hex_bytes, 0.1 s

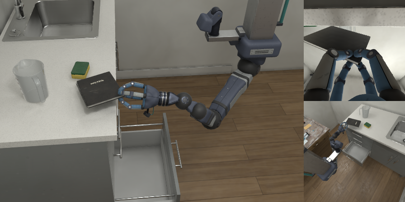R -117 832 986, -99 -14 0, 10 -70 -70, 16, tips 0 -17 145, 12 -4 144, -4 15 145, -14 3 145. Base. Camera 1813, 0 66 75, 100 -1 0

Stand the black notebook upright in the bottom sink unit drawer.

7F17FA7C47F77CE804FD980080080080080E8008008008008017F37FF800800800
